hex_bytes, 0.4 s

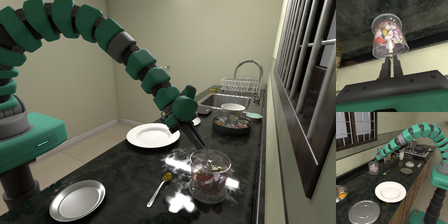R 97 268 452, 56 73 -40, 58 0 81, 9. Camera 417, 0 34 94, 100 1 0

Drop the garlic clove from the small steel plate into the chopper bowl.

83A7EF884800800800EF0
